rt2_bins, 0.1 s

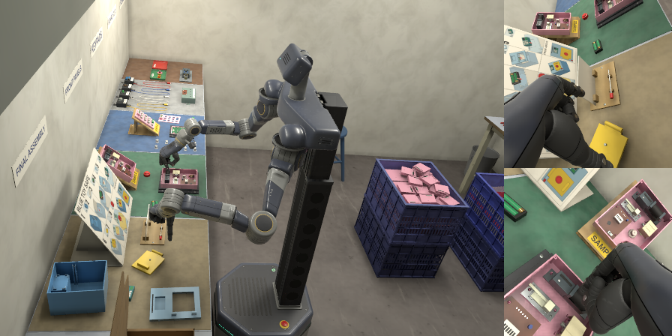R 524 -243 75, 0 0 -100, 96 27 0, 0, tips 21 44 81, 17 48 124, 6 44 74, -10 40 66, -22 39 60. L 510 285 162, 1 0 -100, -34 94 0, 72, tips 15 12 123, 15 -105 124, 7 -43 74, -10 -40 66, -21 -39 60. Base. Camera 459 1558 1255, -16 -83 -53, -99 10 13

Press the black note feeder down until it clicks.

0 128 128 124 128 128 128 255 128 128 128 128 128 128 128 128 128 128 128 128 128 128 128 128 128 128 128 128 128 64 128 128 128 128 128 128 128 128 128 128 128 128 128 128 128 128 128 128
